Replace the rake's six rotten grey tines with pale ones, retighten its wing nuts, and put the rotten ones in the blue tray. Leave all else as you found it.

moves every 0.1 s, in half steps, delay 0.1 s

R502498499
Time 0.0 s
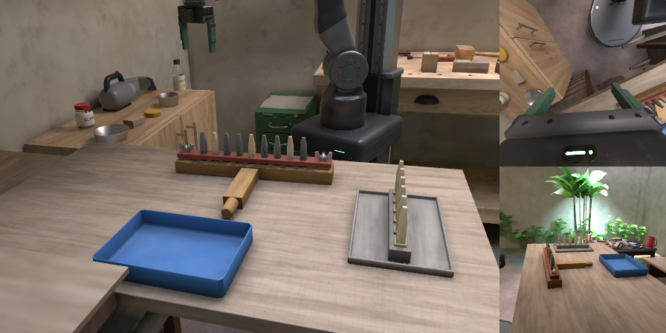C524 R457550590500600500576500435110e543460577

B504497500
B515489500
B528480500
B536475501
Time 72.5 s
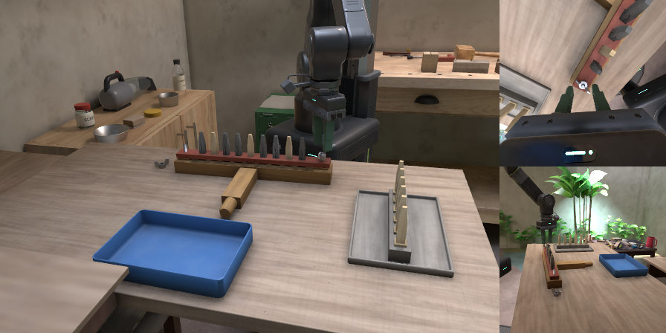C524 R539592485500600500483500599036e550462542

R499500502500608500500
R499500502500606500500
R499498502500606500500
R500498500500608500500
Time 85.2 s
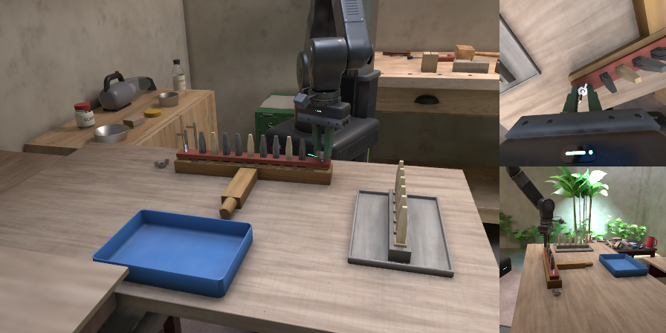C524 R539597485500600500420500560017e551463537

hold
hold
R506472500
R520448495
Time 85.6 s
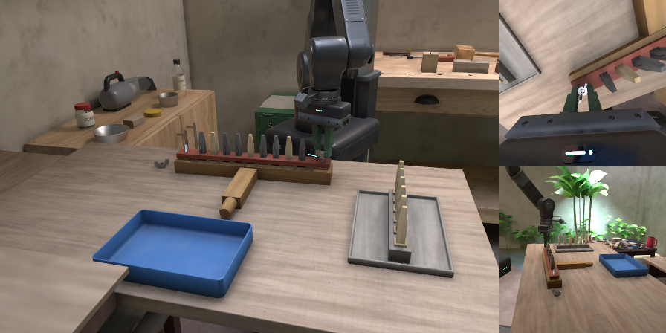C524 R539596485500600500420500560017e551463539

R557458487
R586492480
R578542480
R552578485
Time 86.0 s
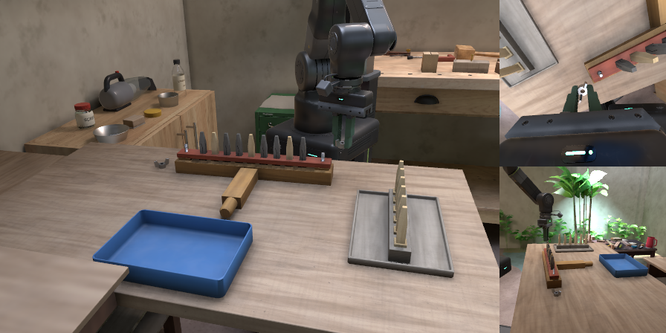C524 R554594481499600500420499560017e556463539

R524590494
R506580500
R497558503
R497536503
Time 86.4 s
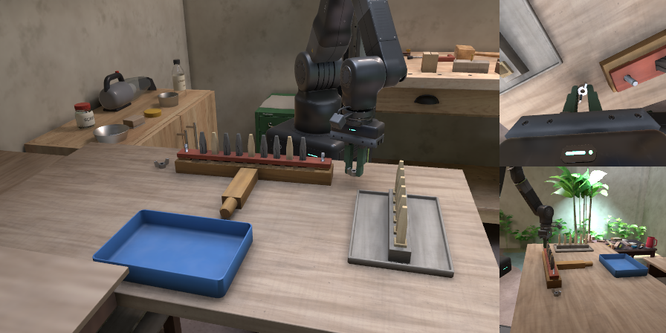C524 R557611480500600501420500560017e562470523

R499516502
hold
hold
hold
R498498501500500500519
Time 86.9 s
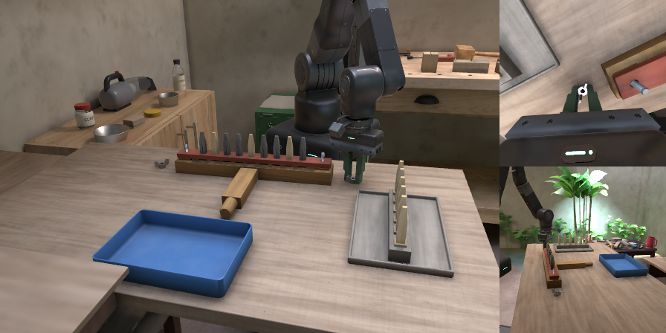C524 R557613480500600500420500560017e562471521

hold
R499500502
hold
hold
hold
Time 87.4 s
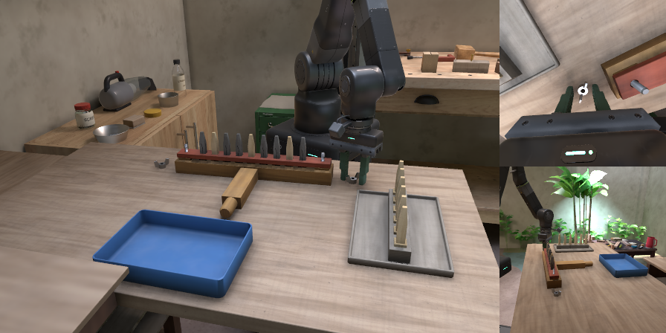C524 R557613480500600500420500560036e562471521

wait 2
R498462501500500500520
R498422501
R488394505498506499500
R475386510500514500500
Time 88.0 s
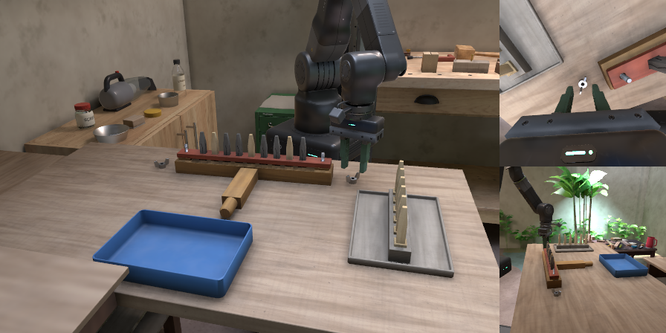C524 R556599481500600500421500561046e558465534

R444398516500530500500
R415420523500548500500
R390454530502560501500
R379484534502568501500
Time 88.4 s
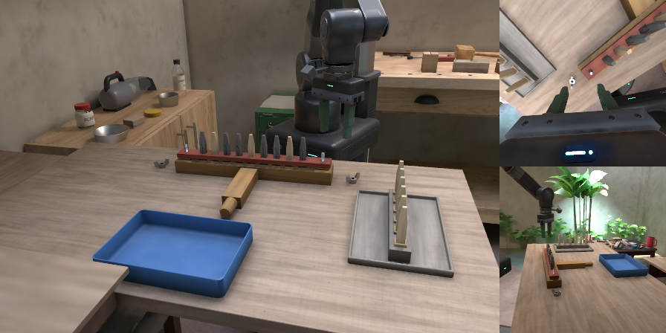C524 R540582485500600499444501583056e550459552

R373500532502570501500
R373502534501570502500
R373502534501570502500
R377504533499568502500
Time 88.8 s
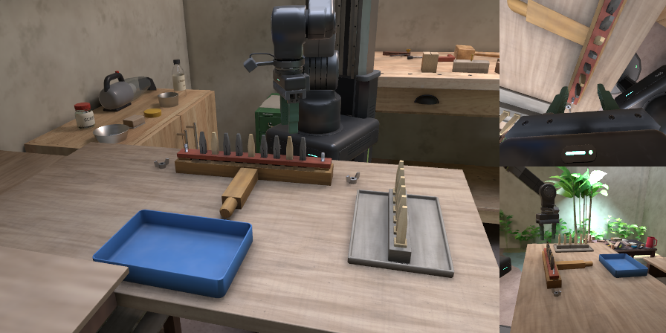C524 R513581492501600500492500600056e543459552

R397510528499558502500
R423514523501544502500
R457510513501524502500
hold
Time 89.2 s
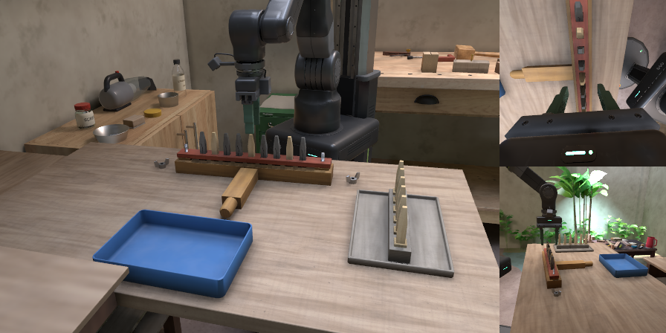C524 R496583496500600500525500597056e537460549

hold
hold
hold
R500532500
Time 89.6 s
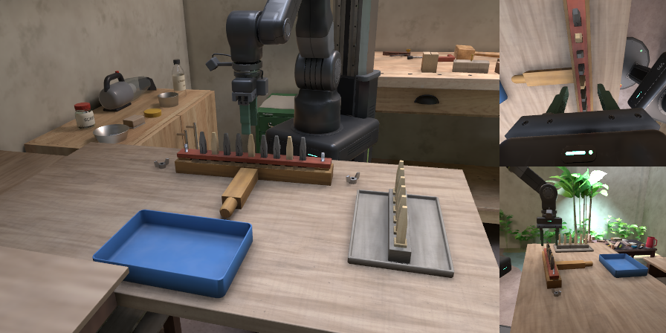C524 R496583496500600500525500597056e537460549

R500564500
R500576500
R500570500
R499554502
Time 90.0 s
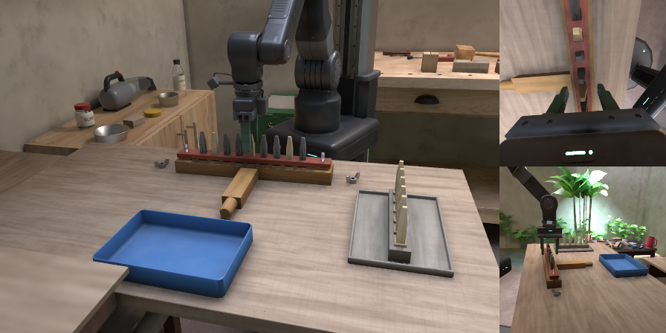C524 R496598496500600500525500597056e532464537

R499536502
R501516502
R501504502
hold
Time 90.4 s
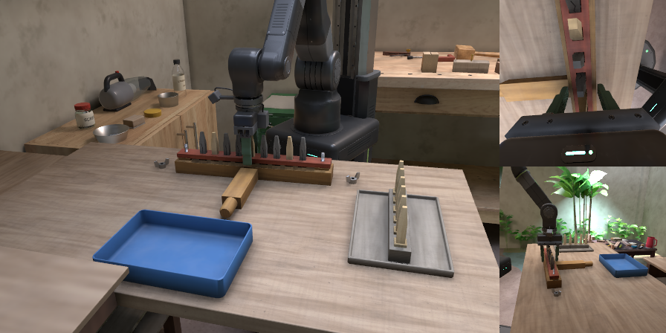C524 R496603496500600500525500597056e530466533

hold
R500498500500500500460
R500498500500500500460
R499500502500500500460
hold
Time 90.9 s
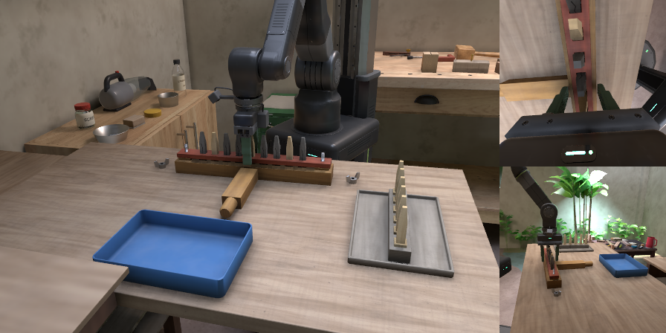C524 R496603496500600500525500597052e530466533

R501498502500500500460
hold
hold
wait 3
R500482500
